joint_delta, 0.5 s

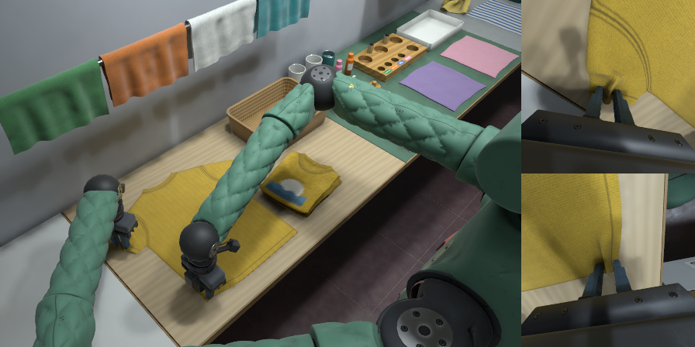R joints 92 -2 -106 100 -91 73 12, 556 294 14, 0 1 -100, -100 0 0, 20. L joints 82 53 -92 93 84 -81 -22, 830 364 14, 0 0 -100, -89 -46 0, 20. Torso joints 612. Base. Camera 63 620 1027, 48 -51 -71, -71 -70 2

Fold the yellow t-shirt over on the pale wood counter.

R498501499498501500496496 L498500499501495503502496
